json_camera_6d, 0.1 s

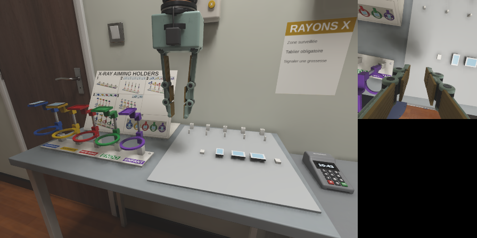R 0 -30 487, 0 95 32, 97 8 -24, 35. Camera 284, -1 -95 -31
{"arm": {"position": [0.000, -0.030, 0.487], "rotation": [0.251, -0.309, 0.917, 0.968, 0.081, -0.238], "gripper": 0.035}}

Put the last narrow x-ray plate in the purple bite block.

{"arm": {"position": [0.047, 0.002, 0.494], "rotation": [0.259, -0.310, 0.915, 0.966, 0.065, -0.252], "gripper": 0.035}}
